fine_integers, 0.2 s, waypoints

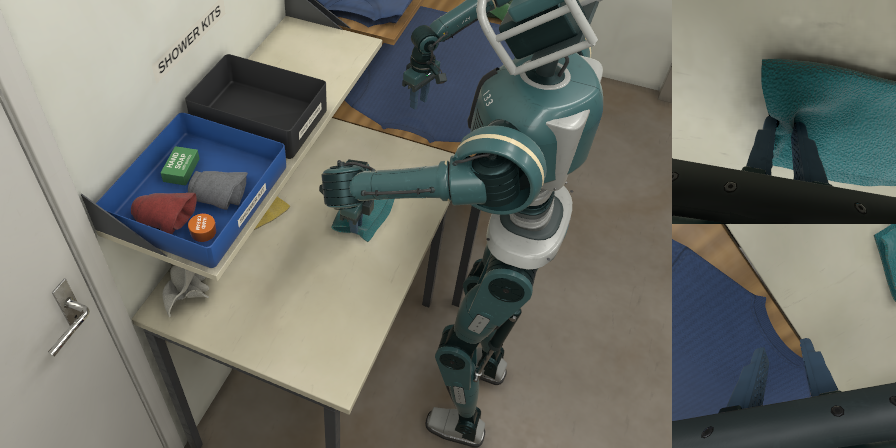R 389 -331 938, -1 1 -100, 33 94 1, 34. L 407 74 798, 0 -2 -100, 0 -100 2, 18. Base. Camera -87 1227 2255, 28 -59 -76, -91 -42 -1
38875,-33138,93777,-5246,-30897,-142,3442,40677,7368,79809,31175,30,-23,1766,0,0,0

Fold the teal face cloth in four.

38903,-33142,93761,-5247,-30892,-142,3442,40576,7468,79510,31175,29,-23,1366,-1,-2,0
